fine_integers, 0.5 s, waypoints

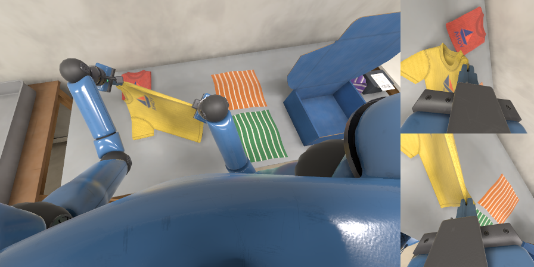R 440 -86 1027, 55 6 -83, 71 -56 43, 4. L 650 243 1027, 52 -21 -83, 69 -48 55, 4. Base. Camera 88 -12 1594, 39 -8 -92, -20 -98 0
44012,-8580,102726,24750,13437,7877,360,65011,24278,102721,23111,12638,5045,355,0,0,0

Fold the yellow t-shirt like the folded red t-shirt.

49542,-9305,106630,22248,14678,8457,404,64614,26671,106540,21061,14066,6069,382,-10,-18,-2
